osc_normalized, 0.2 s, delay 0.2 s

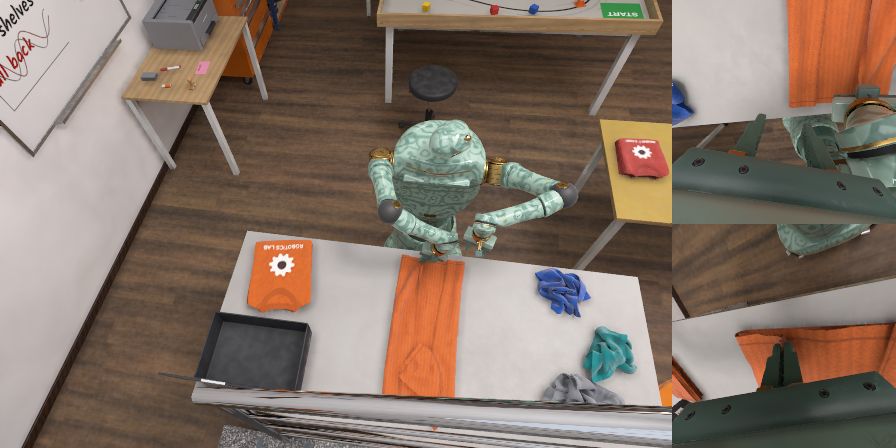R 404 -16 30, 1 -42 -91, 0 91 -42, 3. L 424 178 202, 0 1 -100, -33 -95 -1, 50. Base. Camera 1308 -83 1766, -51 -17 -85, -18 98 -9

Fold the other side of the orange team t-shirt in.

[0.000, 0.000, 0.000, 0.000, 0.000, 0.000, 0.96, 0.000, 0.000, 0.000, 0.000, 0.000, 0.000, 0.09, 0.000, 0.000, 0.000]
